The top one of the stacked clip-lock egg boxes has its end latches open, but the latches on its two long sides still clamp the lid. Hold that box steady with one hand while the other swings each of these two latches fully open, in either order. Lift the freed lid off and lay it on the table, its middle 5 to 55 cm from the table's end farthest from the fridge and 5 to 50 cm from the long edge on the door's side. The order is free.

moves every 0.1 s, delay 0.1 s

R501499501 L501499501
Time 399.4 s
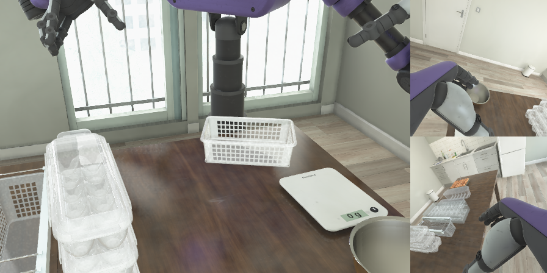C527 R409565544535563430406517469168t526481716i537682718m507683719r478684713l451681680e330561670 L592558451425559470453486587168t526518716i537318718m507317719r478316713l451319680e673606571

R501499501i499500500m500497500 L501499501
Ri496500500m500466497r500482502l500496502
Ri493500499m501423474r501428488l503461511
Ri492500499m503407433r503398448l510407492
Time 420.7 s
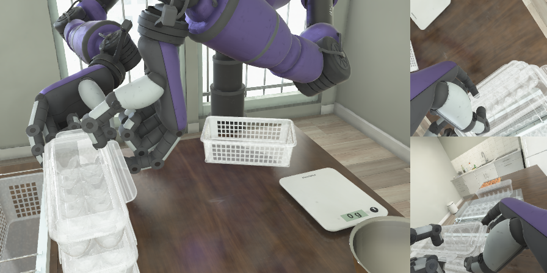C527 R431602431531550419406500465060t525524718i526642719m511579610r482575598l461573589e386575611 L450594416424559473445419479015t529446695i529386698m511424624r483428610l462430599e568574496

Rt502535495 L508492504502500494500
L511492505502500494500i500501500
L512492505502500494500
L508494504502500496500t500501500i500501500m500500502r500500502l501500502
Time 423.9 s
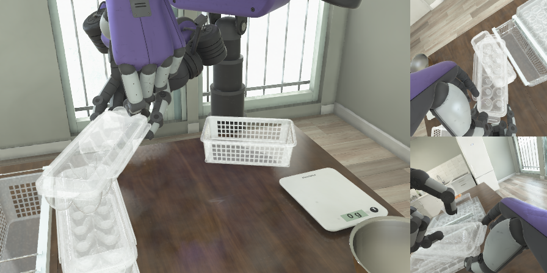C527 R450601460484550415402500518060t525524718i526642719m511579610r482575598l461573589e415574599 L454575450478584549464446576031t527458702i528378704m511423630r483430616l463431604e572519484

R511500513501508500500 L496498506498518501500
R509500512501507500500 L496499507499518501500
R509499510500506500500 L496498507499517500500
R508499509500505500500 L496498507499517500500
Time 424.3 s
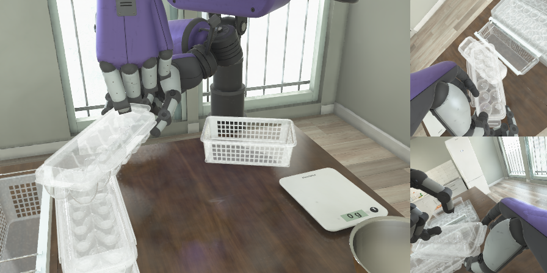C527 R455601466475550417404500529060t525524718i526642719m511579610r482575598l461573589e424575597 L453575452492585552487447584031t527458702i528378704m511423630r483430616l463431604e570518484

L496498507499517501500
R502499503 L497499506499517501500
L497500505499517501500
L497500505500517500500e482500504
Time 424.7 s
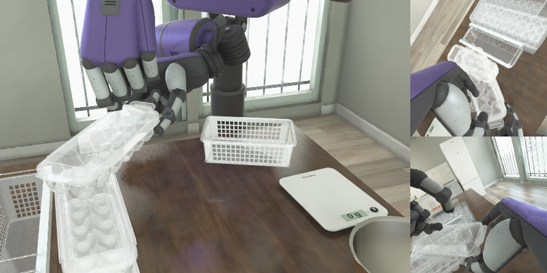C527 R456601468472550418406500533060t525524718i526642719m511579610r482575598l461573589e428576597 L453575455507585552509447585031t527458702i528378704m511423630r483430616l463431604e567517484

R500499501 L497499505500517500500
L497498505500517501500
L498499505500518501500
L498500505500518500500
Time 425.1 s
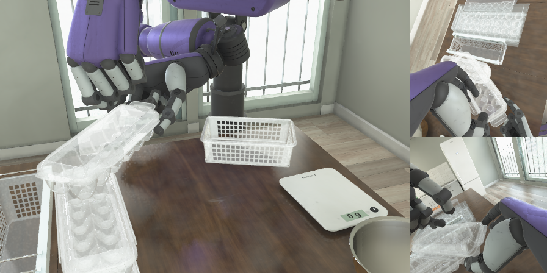C527 R456601468472550418406500533060t525524718i526642719m511579610r482575598l461573589e428575597 L452575456521585549532447578031t527458702i528378704m511423630r483430616l463431604e564516485

L498500505501517500500
L497499506501517500500
Rt504535495 L498499506500517500500
L498500505500517500500
